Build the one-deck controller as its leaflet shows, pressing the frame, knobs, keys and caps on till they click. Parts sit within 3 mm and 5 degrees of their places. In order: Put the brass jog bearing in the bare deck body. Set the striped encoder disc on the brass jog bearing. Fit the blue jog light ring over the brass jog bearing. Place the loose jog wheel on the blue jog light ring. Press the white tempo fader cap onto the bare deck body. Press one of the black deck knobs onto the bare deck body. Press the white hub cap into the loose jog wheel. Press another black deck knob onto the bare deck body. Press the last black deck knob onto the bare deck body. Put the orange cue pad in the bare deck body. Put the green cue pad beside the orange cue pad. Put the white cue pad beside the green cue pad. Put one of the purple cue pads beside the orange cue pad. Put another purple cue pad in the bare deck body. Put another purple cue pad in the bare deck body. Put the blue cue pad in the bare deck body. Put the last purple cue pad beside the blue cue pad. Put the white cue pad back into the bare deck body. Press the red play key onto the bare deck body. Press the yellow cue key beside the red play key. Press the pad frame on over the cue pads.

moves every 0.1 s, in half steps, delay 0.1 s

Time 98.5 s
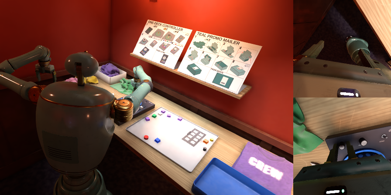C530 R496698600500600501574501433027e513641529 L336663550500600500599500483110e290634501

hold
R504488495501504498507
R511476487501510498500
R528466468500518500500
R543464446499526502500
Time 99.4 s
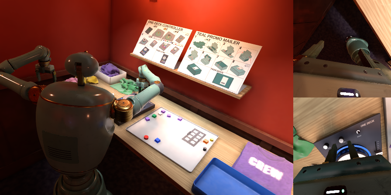C530 R508690586501600501556501417034e532637517 L336663550500600500599500483110e290634501

R572500414497532501500
R572500414498532499500
R570502414500532500500
R570504414499530502500
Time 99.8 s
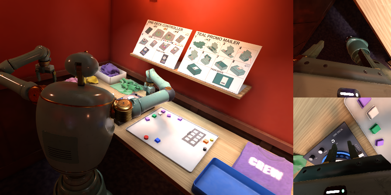C530 R523690568501600501535501406034e548638499 L336663550500600500599500483110e290634501

R570504414497530501500
R570502414497530501500
R570502414498530499500
R572502414498530499500
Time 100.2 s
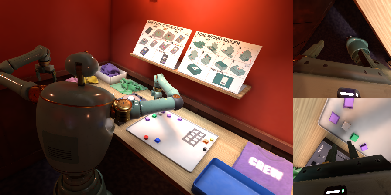C530 R538691551500600501514501401034e557640480 L336663550500600500599500483110e290634501

R572502414498530499500
R572502414498530499500
R572502414498528499500
R570502416500526500500
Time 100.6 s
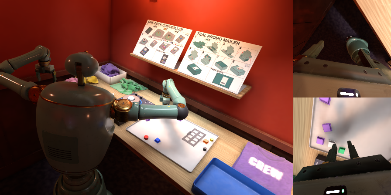C530 R553692533501600501492501400034e561643460 L336663550500600500599500483110e290634501

R570502416500526500500
R571502416498526499500
R571502416498526499500
R571502416498526499500
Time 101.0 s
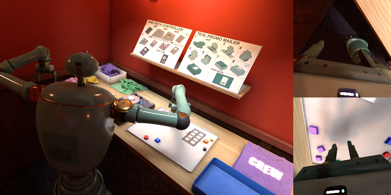C530 R568692515501600501473501404034e560646443 L336663550500600500599500483110e290634501

R570504416500524500500e486514443
R570502416500524500500e484516448
R571502416500524500500
R571502416498522499500
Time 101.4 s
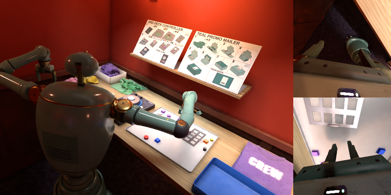C530 R583693497500600501456501410034e556649430 L336663550500600500599500483110e290633501

R571502418498520499500
R569502417498520499500
R571502418499518497500
R569502417499518497500e494500487
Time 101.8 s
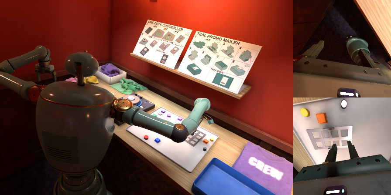C530 R598693480500600500442500418034e553648423 L336663550500600500599500483110e290633500

R563502428501514498500e498502495
R554506439500510500500
R535512460498508499500
R519518479
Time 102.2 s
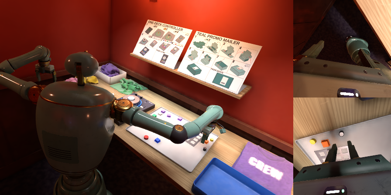C530 R611694464500600501434500425034e553648421 L336663550500600500599500483110e290633501

R507520492
R503516499501500498500
R500510500
hold
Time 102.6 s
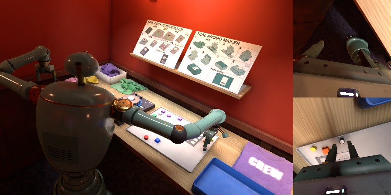C530 R613698461500600500433500426034e553649421 L336663550500600500599500483110e290633501

hold
hold
R500506500
R500516500
R500526500
